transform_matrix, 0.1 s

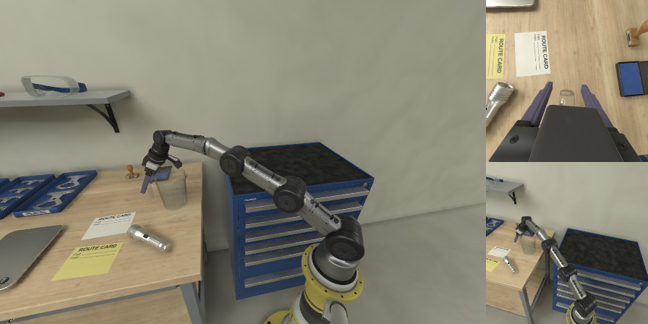R 713 152 97, 39 28 -88, 58 -81 0, 58. Camera 51 424 534, 49 -73 -48, -83 -56 0
matrix: 0.712 0.581 0.394 0.713 0.509 -0.814 0.280 0.152 0.483 0.001 -0.875 0.097; gripper: 0.058

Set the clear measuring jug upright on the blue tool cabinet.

matrix: 0.713 0.579 0.395 0.713 0.507 -0.815 0.280 0.152 0.484 0.001 -0.875 0.097; gripper: 0.018
